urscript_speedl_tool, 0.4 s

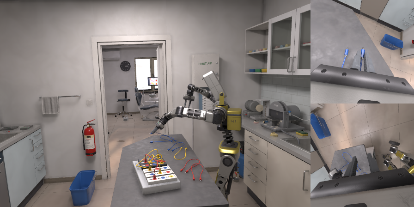R 315 389 2273, -22 97 10, 97 22 3, 32. L -47 594 2069, -72 68 -13, -22 -5 97, 11. Base. Camera 679, -1 15 99, 100 4 0

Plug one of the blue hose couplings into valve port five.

speedl(in_tool([0.000, 0.000, 0.000, 0.00, 0.00, 0.00]), a=5) # right
rq_move(182) # right
speedl(in_tool([0.121, 0.105, -0.294, -0.52, 0.23, 0.01]), a=5) # left
rq_move(255) # left
set_base([0.000, 0.000, 0.000])
